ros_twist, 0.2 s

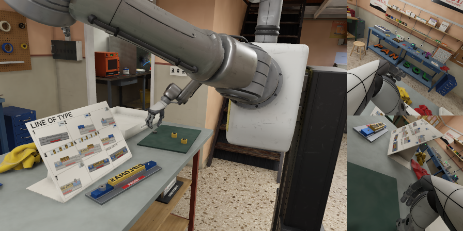R 603 -506 78, 15 -6 -99, 52 85 3, 37, tips 14 24 134, 25 77 135, 7 78 135, -11 44 71. L 582 99 588, 44 -70 -57, -80 -59 11, 104, tips 9 10 133, 25 -112 135, 6 -113 135, -11 -113 131. Base. Camera 59 791 542, 30 -91 -27, -94 -33 4

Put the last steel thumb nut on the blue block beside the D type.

right_twist: {linear: {x: 0.058, y: -0.160, z: -0.044}, angular: {x: 0.13, y: 0.46, z: 0.55}}
right_gripper: {position: 0.038}
right_thumb: {thumb_x: 0.000, thumb_y: 0.000, thumb_z: 0.000}
right_index: {index_x: 0.000, index_y: 0.000, index_z: 0.000}
right_middle: {middle_x: 0.000, middle_y: 0.000, middle_z: 0.000}
right_ring: {ring_x: 0.000, ring_y: 0.000, ring_z: 0.000}
left_twist: {linear: {x: 0.004, y: -0.002, z: -0.001}, angular: {x: 0.00, y: 0.00, z: 0.00}}
left_gripper: {position: 0.104}
left_thumb: {thumb_x: 0.000, thumb_y: 0.000, thumb_z: 0.000}
left_index: {index_x: 0.000, index_y: 0.000, index_z: 0.000}
left_middle: {middle_x: 0.000, middle_y: 0.000, middle_z: 0.000}
left_ring: {ring_x: 0.000, ring_y: 0.000, ring_z: 0.000}
cmd_vel: {linear: {x: 0.000, y: 0.000}, angular: {z: 0.00}}
